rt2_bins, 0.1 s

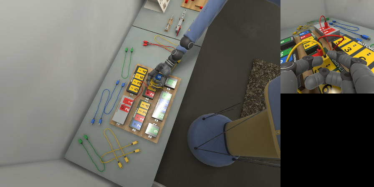R 701 -295 923, 63 61 -48, 60 -77 -21, 0, tips 0 -21 165, 15 8 175, -15 -26 118. Base. Camera 703 134 2005, 6 -32 -95, -100 -4 -5

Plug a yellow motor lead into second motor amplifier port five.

0 128 127 127 126 128 128 255 128 128 128 128 128 128 128 128 128 128 128 128
